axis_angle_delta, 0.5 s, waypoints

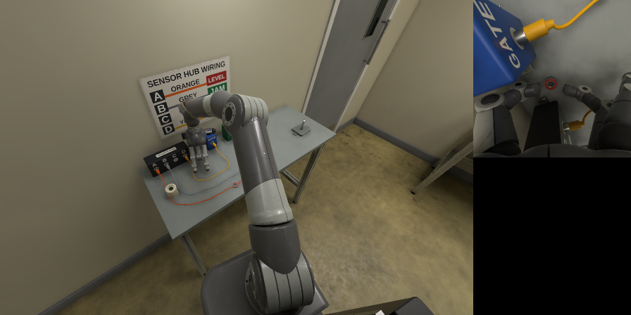R 741 29 20, 0 0 -100, -98 19 0, 37, tips 0 -31 158, 30 125 157, 0 29 160, -30 123 159. Base. Camera 13 125 750, 63 -27 -73, -40 -92 0

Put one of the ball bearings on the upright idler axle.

position: 0.0 0.1 -1.1; rotation: -0.08 -0.16 -0.98 0.2; gripper: 2.4; thumb: 0.0 0.7 0.0; index: 0.0 0.0 0.0; middle: 0.0 -0.8 0.0; ring: 0.0 0.2 -0.2
